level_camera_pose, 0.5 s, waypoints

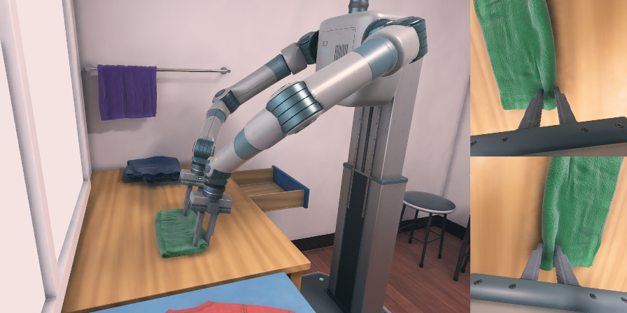R -162 557 1106, -21 98 -7, -93 -22 -29, 26. L -96 557 898, -21 98 -6, 93 22 29, 26. Base. Camera 1335, 1 28 96, 100 -3 0
R460639526479598493407478471026 L476639474479598494593522529026 B500500500

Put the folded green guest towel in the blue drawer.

R458640526477597493407476471013 L474640474477597493593524529013
